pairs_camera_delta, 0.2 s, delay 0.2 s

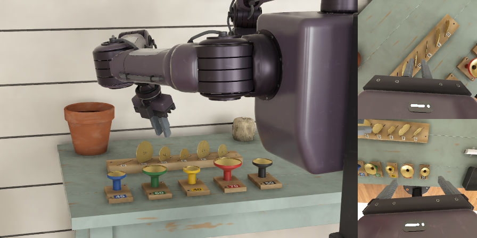R 172 -65 1569, 0 97 24, 92 -9 37, 110. L -45 35 1687, 26 79 55, 79 15 -59, 20. Camera 544, 0 -97 -24

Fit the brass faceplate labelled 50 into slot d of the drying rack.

R: position x=+0 y=+0 z=+0 rotation rx=+0.0 ry=+0.0 rz=+0.1 | L: position x=-4 y=-38 z=-15 rotation rx=-0.2 ry=+0.1 rz=+0.0
